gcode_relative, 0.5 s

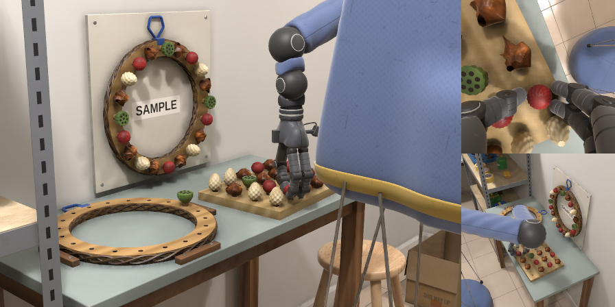R 519 -260 51, -3 1 -100, -89 45 3, 33, tips 0 -28 177, 15 27 178, -15 28 178. Base. Camera -429 1027 546, 65 -72 -25, -75 -67 0

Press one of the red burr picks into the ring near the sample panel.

G91 G1 X0.5 Y-0.5 Z0.5 A0.0 B0.0 C0.0 S35.7
